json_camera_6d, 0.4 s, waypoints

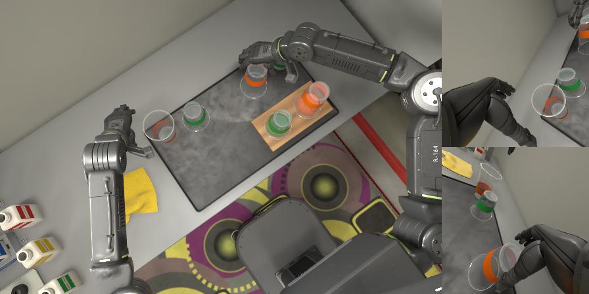R 108 -232 917, 2 16 99, -97 -23 6, 81, tips 13 -8 104, 18 86 105, 3 86 105, -10 86 102, -23 85 87. L -228 -45 807, 2 16 99, 15 98 -16, 81, tips 13 11 103, 17 -89 104, 3 -90 105, -10 -90 102, -24 -88 86. Base. Camera 1025, -2 -16 -99
{"right": {"position": [0.108, -0.232, 0.917], "rotation": [-0.236, 0.960, -0.150, -0.972, -0.229, 0.061], "gripper": 0.081, "thumb": [0.013, -0.008, 0.104], "index": [0.018, 0.086, 0.105], "middle": [0.003, 0.086, 0.105], "ring": [-0.010, 0.086, 0.102], "little": [-0.023, 0.085, 0.087]}, "left": {"position": [-0.228, -0.045, 0.807], "rotation": [0.988, -0.151, 0.006, 0.150, 0.975, -0.163], "gripper": 0.081, "thumb": [0.013, 0.011, 0.103], "index": [0.017, -0.089, 0.104], "middle": [0.003, -0.090, 0.105], "ring": [-0.010, -0.090, 0.102], "little": [-0.024, -0.088, 0.086]}, "base": [0.000, 0.000, 0.000]}

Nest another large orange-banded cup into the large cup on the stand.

{"right": {"position": [0.109, -0.228, 0.948], "rotation": [-0.236, 0.960, -0.149, -0.972, -0.229, 0.060], "gripper": 0.081, "thumb": [0.012, -0.007, 0.104], "index": [0.018, 0.086, 0.106], "middle": [0.003, 0.086, 0.105], "ring": [-0.011, 0.086, 0.102], "little": [-0.023, 0.085, 0.087]}, "left": {"position": [-0.228, -0.045, 0.807], "rotation": [0.989, -0.151, 0.006, 0.150, 0.975, -0.163], "gripper": 0.081, "thumb": [0.012, 0.011, 0.103], "index": [0.017, -0.090, 0.103], "middle": [0.003, -0.090, 0.105], "ring": [-0.010, -0.090, 0.102], "little": [-0.024, -0.088, 0.085]}, "base": [0.000, 0.000, 0.000]}
